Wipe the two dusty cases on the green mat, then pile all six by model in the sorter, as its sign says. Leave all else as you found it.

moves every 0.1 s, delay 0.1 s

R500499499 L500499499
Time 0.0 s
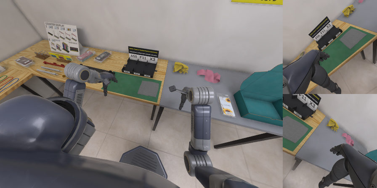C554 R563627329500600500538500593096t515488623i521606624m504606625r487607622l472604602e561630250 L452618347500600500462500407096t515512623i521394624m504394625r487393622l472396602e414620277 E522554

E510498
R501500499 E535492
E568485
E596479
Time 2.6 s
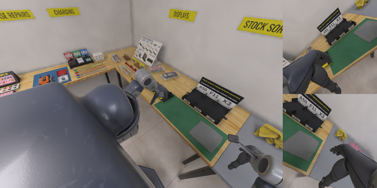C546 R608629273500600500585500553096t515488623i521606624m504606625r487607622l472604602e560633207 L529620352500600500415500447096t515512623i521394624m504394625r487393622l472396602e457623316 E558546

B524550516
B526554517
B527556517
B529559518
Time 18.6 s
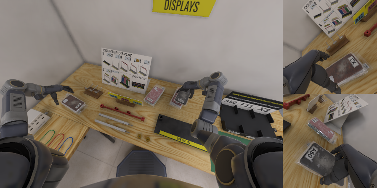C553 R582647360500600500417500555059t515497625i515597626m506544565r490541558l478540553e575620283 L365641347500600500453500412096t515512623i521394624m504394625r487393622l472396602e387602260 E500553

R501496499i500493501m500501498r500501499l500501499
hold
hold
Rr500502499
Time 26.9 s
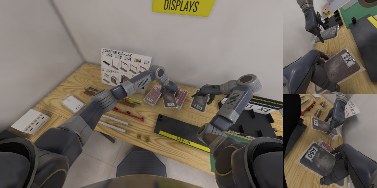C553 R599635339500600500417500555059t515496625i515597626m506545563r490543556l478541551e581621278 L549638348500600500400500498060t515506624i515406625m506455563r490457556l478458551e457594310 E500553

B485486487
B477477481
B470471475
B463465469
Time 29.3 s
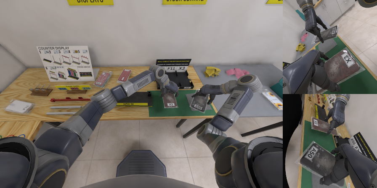C553 R599635339500600500417500555059t515496625i515597626m506545563r490543556l478541551e580621278 L548638348500600500400500498060t515506624i515406625m506455563r490457556l478458551e457594310 E500553

L499506500
L500514500
L501524500
L500532501
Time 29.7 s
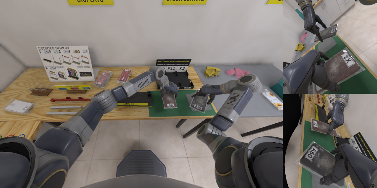C553 R599635339500600500417500555059t515496625i515597626m506545563r490543556l478541551e581621278 L549641348500600499400500498060t515506624i515406625m506455563r490457556l478458551e458595309 E500553

L499535500
R499499499 L499532499501500499500
L499526498
L499519498
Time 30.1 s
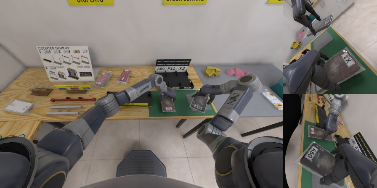C553 R599635339500600500417500555059t515496625i515597626m506545563r490543556l478541551e581621278 L549655348500600500400500498060t515506624i515406625m506455563r490457556l478458551e460600306 E500553

L499513499
L499509500t500491502i501507501
L499505499t500497500i500502500
Lt500501500i500499500
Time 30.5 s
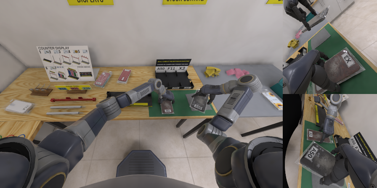C553 R599635339500600500417500555059t515496625i515597626m506545563r490543556l478541551e581621278 L549662348500600500400500498060t515506624i515406625m506455563r490457556l478458551e462602304 E500553

Lt500502500i500498500
Lt500503500i500497500
Lt500503499i500496500
Lt500505499i500489498m500501505r500502503l500502503
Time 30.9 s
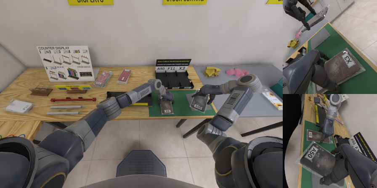C553 R599635339500600500417500555059t515496625i515597626m506545563r490543556l478541551e581621278 L549663348501600500400501498064t515509624i515404625m506455563r490457556l478458551e462603304 E500553

Li501489497m500502507r500503504l500501503
Lm500502507r500502507l501502506
Lt500499500i501500500m500500506l500501504
Li500499500m500500504r500500504l500500503
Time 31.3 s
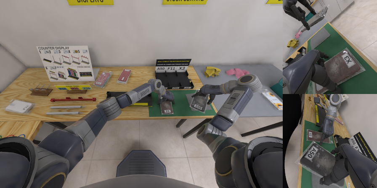C553 R599635339500600500417500555059t515496625i515597626m506545563r490543556l478541551e581621278 L549663348500600500400500498073t515514622i515394624m506457569r490460561l478460555e462603304 E500553

Li499499500m500500503r500500502l500500502
Li500499500r500500502
hold
Ll501500501
hold
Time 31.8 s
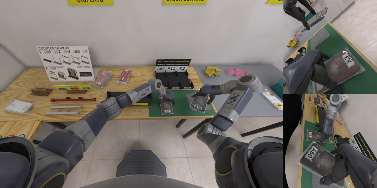C553 R599635339500600500417500555059t515496625i515597626m506545563r490543556l478541551e581621278 L549663348500600500400500498072t515512623i516394624m506457574r490460566l478460559e462603304 E500553

hold
Ll500501501
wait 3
Rt501509501
hold
hold
L499494498
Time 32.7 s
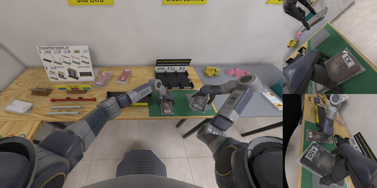C553 R599635339500600500417500555059t516497625i515597626m506545563r490543556l478541551e581621278 L549663348500600500400500498072t515512623i516394624m506457574r490460566l479461560e462603304 E500553

R498499499500499500500 L499488498
R491501502500495500500 L498480499e496491508
R483503506500489500500e503498502 L496472499e492490509
R476506510500480500500e508494504 L487462499500500500500
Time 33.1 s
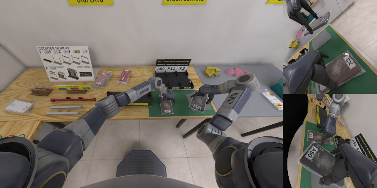C553 R596636340499600500414500551059t516497624i515597626m506545563r490543556l478541551e580621278 L549657348500600500400500498072t515512623i516394624m506457574r490460566l479461560e460601305 E500553

R471509513501473500500e511490508 L475459496
R467515514501468500500e511487511 L461466495
R467523514500468500500e506487514 L451478493
R473533511500480500500 L445488492
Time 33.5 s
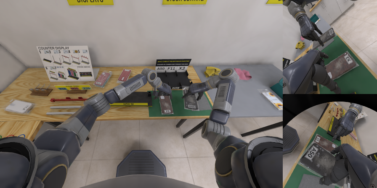C553 R584642346500600500401500511059t516497624i515597626m506545563r490543556l478541551e584617281 L536642347500600501400500498072t515512623i516394624m506457574r490460566l479461560e448600307 E500553

R480540508501492500500 L444494492
R488537503 L444496492
R495528500 L444496491e463509481
R499519499 L444496492e464507479
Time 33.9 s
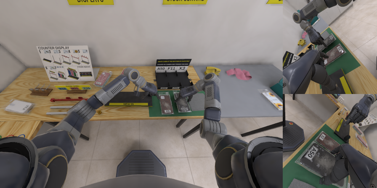C553 R577658349500600500400500498059t516497624i515597626m506545563r490543556l478541551e582617283 L513639344501600501400501498072t515512623i516394624m506457574r490460566l479461560e430606301 E500553

R500513499t499506501i500495501 L443496492499501500500e468507478
R500506499t500502500i500498500 L443496492e471506477
Rt500499500i500501500 L444497492
Rt500499500i500503499 L447497493
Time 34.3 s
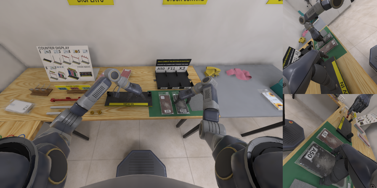C553 R577663349500600500400500498060t515495624i515596626m506545563r490543556l478541551e582618282 L491637341501600500400501499072t515512623i516394624m506457574r490460566l479461560e415609290 E500553

Rt500498501i500504499 L453497494
Rt500497500 L465497496
Rt500494499i500506498m500499505r500498504l500499501 L477498497
Ri500506499m500499506r500499503l501498505 L489499498
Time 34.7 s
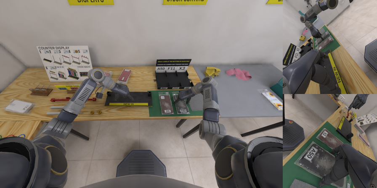C553 R577663349500600500400500498066t515491624i515599626m506545563r490543556l478541551e582618282 L471636339501600500400501499072t515512623i516394624m506457574r490460566l479461560e407611281 E500553

Rm500500507r500498506l500499504 L496500498500501501500
Ri501504499m500500506r500499504l500499503
Rm500500505r500500504l500500502
Ri500501500r500500502
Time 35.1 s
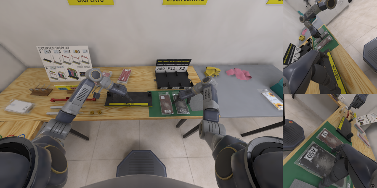C553 R577663349500600500400500498072t515488623i515605624m506544572r490541562l478539556e582618282 L469636338500600500400500500072t515512623i516394624m506457574r490460566l479461560e406611280 E500553

Rm500500502r500500502l501500502
Rr500500502 L501499500
Rr500500502l500500502
Rr500499501l500500502 L501500499
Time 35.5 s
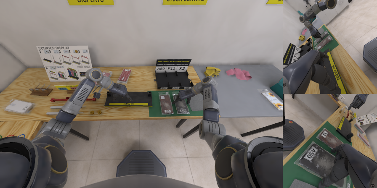C553 R577663349500600500400500498072t516487623i515606624m506544574r490541565l479539558e582618282 L469636338500600500400500500072t515512623i516394624m506457574r490460566l479461560e406611280 E500553

hold
hold
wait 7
R499495499
R499490499
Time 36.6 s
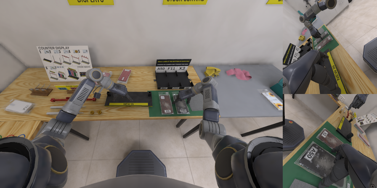C553 R577663349500600500400500498072t516487623i515606624m506544574r490540566l479539560e582618282 L469636338500600500400500500072t515512623i516394624m506457574r490460566l479461560e406611280 E500553

R500482499
R500474499
R500466499
R500462499
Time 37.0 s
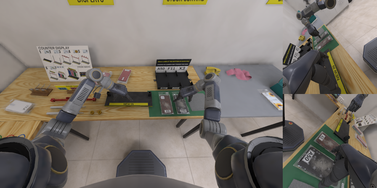C553 R577654349500600500400500498072t515487623i515606624m506544574r490540566l479539560e582617283 L469636338500600500400500500072t515512623i516394624m506457574r490460566l479461560e406611280 E500553

R500468499
R499478499e507493505
R499489499
hold
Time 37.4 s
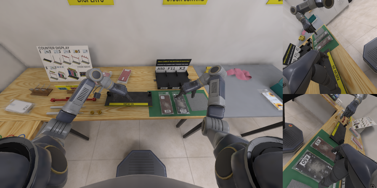C553 R577642349500600500400500498072t515487623i515606624m506544574r490540566l479539560e584615285 L469636338500600500400500500072t515512623i516394624m506457574r490460566l479461560e406611280 E500553

hold
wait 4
Ri502500500m500500509r500499504
Ri504500500m499508529r499501523l502496511
Ri505501500m498535546r496524549l500507535
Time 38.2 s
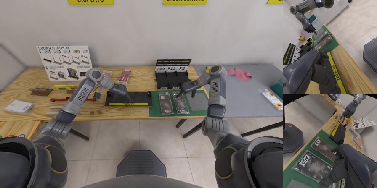C553 R577641349500600500400500498072t515487623i516605624m506543577r490540567l479539560e585614285 L469636338500600500400500500072t515512623i516394624m506457574r490460566l479461560e406611280 E500553

Rm499554537r496558549l495538546
Rm499547518r498558528l491565528
Rr501536505l494550507
Rm500513500r501517498l498527494
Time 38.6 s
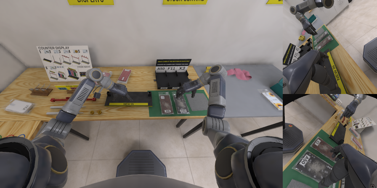C553 R577641349500600500400500498092t515487623i520603625m504586625r486579622l476561606e585614285 L469636338500600500400500500072t515512623i516394624m506457574r490460566l479461560e406611280 E500553

Rl500510495
Rr500505499
R503499499500501500500t500511502i501495501m500493500r500494500l500495503
R510499501500505500500t500517502i501488501m500488500r500488500l500490505
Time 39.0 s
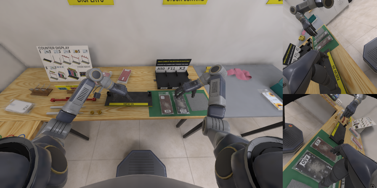C553 R577641349500600500400500498096t515487623i520604625m504606625r487606622l472602603e585614285 L469636338500600500400500500072t515512623i516394624m506457574r490460566l479461560e406611280 E500553

R521499503500510500500t500515501i500491500m500488500r500488500l500489505
R536498506500516500500t500510500i500494499m500488500r500489500l500489503 L500499499
R548498508500522500500t499508500i500493499m500488500r500488500l500495501
R554498509500525500500t499505500i500491500m500495500r500495500l500496500
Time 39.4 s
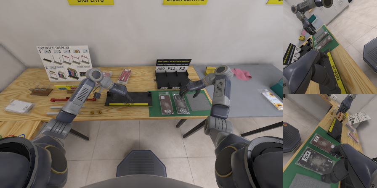C553 R587641351500600500401500513071t516505625i521592626m504591625r487592622l472589609e588613285 L469636338500600500400500500072t515512623i516394624m506457574r490460566l479461560e406611280 E500553

R555498509500525500500t500503500i500497500m500496500r500495500
R554497509500524499500t500498500i500501500m500499500
R547497508501522499500t500503500i500499500m500498500r500498500
R535498505501516499500t500502500i500497500
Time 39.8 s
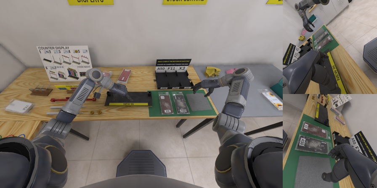C553 R607641355499600500410499544059t515510625i521585626m504584625r487584622l472585609e595606285 L469636339500600500400500500072t515512623i516394624m506457574r490460566l479461560e406611280 E500553

R521499503500510499500i500499500
R509498501500505499500t500499500
Rt500501500i500500499m500499500
R499499499t500506499i500497499m500498499
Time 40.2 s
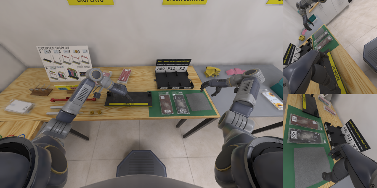C553 R621640358500600500422500563057t515511625i521584626m504583625r487583622l472584609e599603285 L469636339500600500400500500072t515512623i516394624m506457574r490460566l479461560e406611280 E500553

Rt501509499i500496500m500497500
Rt500498500i500499500m500501500
hold
hold
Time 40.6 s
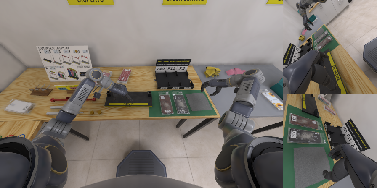C553 R621640358500600500422500563049t515517624i521581625m504581625r487583622l472584609e599603285 L469636339500600500400500500072t515512623i516394624m506457574r490460566l479461560e406611280 E500553

Ri500501500
hold
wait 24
R495507498
R491517496
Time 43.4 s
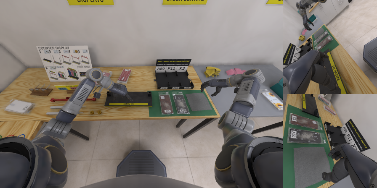C553 R621640358500600500422500562056t515511625i521582625m504583625r487583622l472584609e599603285 L469636339500600500400500500072t515512623i516394624m506457574r490460566l479461560e406611280 E500553

R486528494
R484535494
R487536495
R493530496
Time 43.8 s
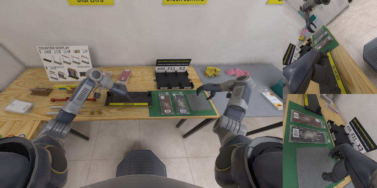C553 R616652356500600500422500563056t515511625i521582625m504583625r487583622l472584609e594610282 L469636339500600500400500500072t515512623i516394624m506457574r490460566l479461560e406611280 E500553

R497521497
R499513498
R499506499
hold
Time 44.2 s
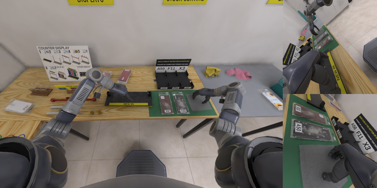C553 R614662355500600500422500562056t515511625i521582625m504583625r487583622l472584609e592612280 L469636339500600500400500500072t515512623i516394624m506457574r490460566l479461560e406611280 E500553

hold
Rt500504499i500496500m500496500r500496500l500497500
Ri500495500m500495500r500495500l500496500
Rt500505500i500495500r500495500l500496500
Rt500505500i500495500m500496500r500495500l500496500
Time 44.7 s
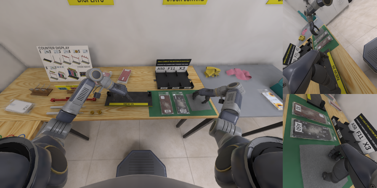C553 R614662355500600500422500562051t515513624i521579625m504580625r487580622l472582609e592613281 L469636339500600500400500500072t515512623i516394624m506457574r490460566l479461560e406611281 E500553

Ri500495500m500496500r500495500l500496500
Rt500504500i500496500m500496500r500495500l500496500
Rt500504500i500496500m500496500r500494500l500496500
Rt500504500i500496500m500496500r500495500l500496500
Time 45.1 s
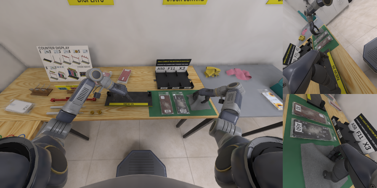C553 R614662355500600500422500562042t515517624i521574625m504575625r488574622l472577609e592612281 L469636339500600500400500500072t515512623i516394624m506457574r490460566l479461560e406611281 E500553

Rt500504500i500496500m500496500r500494500l500495500
Rt500504500i500496500m500496500r500494500l500495500
Rt500504500i500496500m500496500r500494500l500495500
Rt500504500i500496500m500496500r500494500l500495500
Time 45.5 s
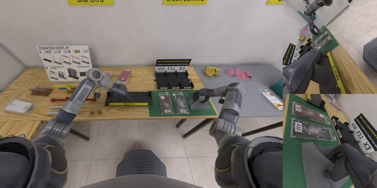C553 R614662355500600500422500562034t515520624i521570625m504570625r488566622l472571609e592612281 L469636339500600500400500500072t515512623i516394624m506457574r490460566l479461560e406611281 E500553

Rt500505500i500496500m500496500r500494500l500494500
Rt500505500i500496500m500496500r500494500l500494500
Rt500505500i500496500m500496500r500494500l501494500
Rt500505500i500496500m499496500r500494500l501494500
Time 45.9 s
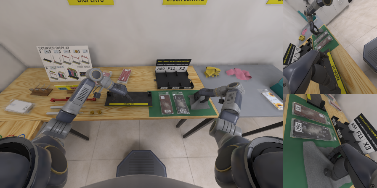C553 R614662355500600500422500562025t515524624i521565625m505565625r487558622l472563609e592612281 L469636339500600500400500500072t515512623i516394624m506457574r490460566l479461560e406611281 E500553

Rt501506500i500496500m499496500r500494500l500494500
Rt501506500i500495500m500496500r500494499l500494500
Rt500506500i500495500m500496500r500494499l500494500
Rt500506500i500495500m500496500l500494500
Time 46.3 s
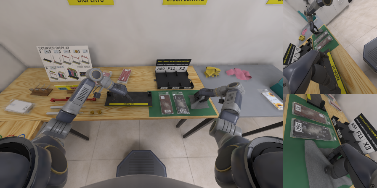C553 R614662355500600500422500562015t515530625i521560625m504560625r487551622l472556610e592612281 L469636339500600500400500500072t515512623i516394624m506457574r490460566l479461560e406611281 E500553

Rt500506500i500495500m500496500r500498500l500495500
Rt500507500i500495500m500496501
Rt500507500i500495500m500496501
Rt500507499i500494499m500495500
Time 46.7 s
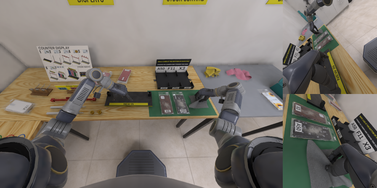C553 R614662355500600500422500562003t515536625i521554626m504555625r487547621l472549610e592612281 L469636339500600500400500500072t515512623i516394624m506457574r490460566l479461560e406611281 E500553

Rt501507499i500494498m500494499
Rt501510497m500497498
Rt502522492i499489496m501495497
Rt504533486i498483493m501492496
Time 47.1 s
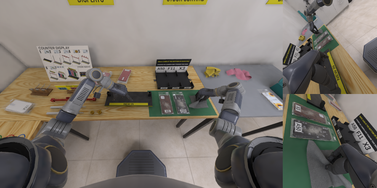C553 R614662355500600500422500562000t515537626i522552626m503551626r487547621l472549610e592612281 L469636339500600500400500500072t515512623i516394624m506457574r490460566l479461560e406611281 E500553

Rt504535483i497480491m501490495
hold
Rt505535483
hold
